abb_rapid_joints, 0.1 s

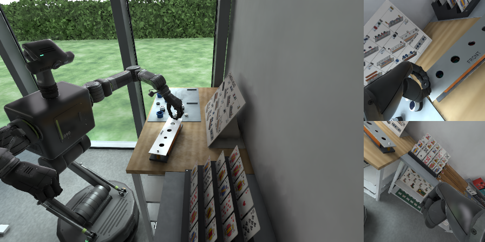R joints 121 94 -78 137 -83 80 -152, 343 -307 167, 0 0 -100, 94 33 0, 0, tips 21 44 80, 17 48 125, 6 43 74, -10 40 66, -22 39 59. L joints 99 82 -83 119 73 -65 34, 475 357 70, -1 1 -100, -99 11 1, 18, tips 17 -30 124, 25 -63 125, 5 -64 124, -10 -40 58, -21 -40 53. Torso joints 183. Base. Camera 837 -506 654, -29 78 -55, 94 33 -3
T_ROB_R: MoveAbsJ [120.7,93.5,-78.1,137.3,-82.5,80.0,-152.4], vmax, fine, tool0;
T_ROB_R: g_MoveTo 0.0;
T_ROB_R: Set_thumb [21.2,44.0,80.3];
T_ROB_R: Set_index [17.2,47.9,124.5];
T_ROB_R: Set_middle [6.1,43.2,74.3];
T_ROB_R: Set_ring [-10.1,40.0,65.9];
T_ROB_R: Set_little [-22.1,39.0,59.4];
T_ROB_L: MoveAbsJ [98.7,82.1,-83.0,118.5,73.4,-64.6,33.7], vmax, fine, tool0;
T_ROB_L: g_MoveTo 18.3;
T_ROB_L: Set_thumb [16.9,-30.3,123.8];
T_ROB_L: Set_index [24.5,-63.4,124.9];
T_ROB_L: Set_middle [5.1,-63.9,124.4];
T_ROB_L: Set_ring [-9.7,-40.0,58.5];
T_ROB_L: Set_little [-21.1,-39.6,52.9];
Set_torso [182.9];
Set_base [0.0,0.0,0.0];

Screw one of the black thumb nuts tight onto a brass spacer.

T_ROB_R: MoveAbsJ [120.6,93.4,-78.1,137.3,-82.6,80.1,-152.4], vmax, fine, tool0;
T_ROB_R: Set_thumb [21.0,44.3,80.2];
T_ROB_R: Set_index [17.0,47.9,124.9];
T_ROB_R: Set_middle [6.0,43.0,74.5];
T_ROB_R: Set_ring [-10.0,39.9,66.3];
T_ROB_R: Set_little [-22.2,38.6,59.4];
T_ROB_L: MoveAbsJ [96.8,82.5,-81.5,110.5,93.2,-58.8,-2.3], vmax, fine, tool0;
T_ROB_L: g_MoveTo 3.3;
T_ROB_L: Set_thumb [17.3,-58.8,112.3];
T_ROB_L: Set_index [21.5,-49.8,119.9];
T_ROB_L: Set_middle [6.0,-51.9,119.4];
T_ROB_L: Set_ring [-9.7,-40.9,57.0];
T_ROB_L: Set_little [-20.9,-39.9,52.2];
